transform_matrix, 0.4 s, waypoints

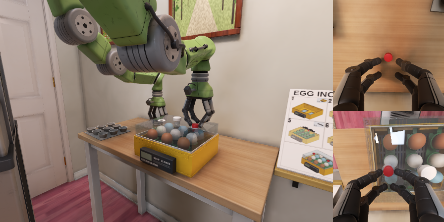R 443 -58 147, 0 0 -100, -21 98 0, 25, tips 18 -20 147, 18 21 147, -18 10 144, -18 -10 144. L 547 326 49, 1 0 -100, -21 98 -1, 31, tips 18 23 147, 18 -24 147, -18 -24 146, -18 23 146. Base. Camera -36 -443 320, 63 75 -21, 76 -65 0
right matrix: -0.978 -0.209 -0.002 0.443 -0.209 0.978 0.003 -0.058 0.001 0.004 -1.000 0.147; gripper: 0.025; thumb: 0.018 -0.020 0.147; index: 0.018 0.021 0.147; middle: -0.018 0.010 0.144; ring: -0.018 -0.010 0.144
left matrix: -0.979 -0.206 0.006 0.547 -0.206 0.979 -0.004 0.326 -0.005 -0.005 -1.000 0.049; gripper: 0.031; thumb: 0.018 0.023 0.147; index: 0.018 -0.024 0.147; middle: -0.018 -0.024 0.146; ring: -0.018 0.023 0.146
base: 0.000 0.000 0.000

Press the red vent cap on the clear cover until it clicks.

right matrix: -0.978 -0.206 0.005 0.443 -0.206 0.978 0.000 -0.057 -0.005 -0.001 -1.000 0.147; gripper: 0.030; thumb: 0.018 -0.023 0.147; index: 0.018 0.023 0.146; middle: -0.018 0.021 0.146; ring: -0.018 -0.022 0.147
left matrix: -0.978 -0.209 0.006 0.547 -0.209 0.978 -0.001 0.326 -0.006 -0.003 -1.000 0.049; index: 0.018 -0.024 0.146
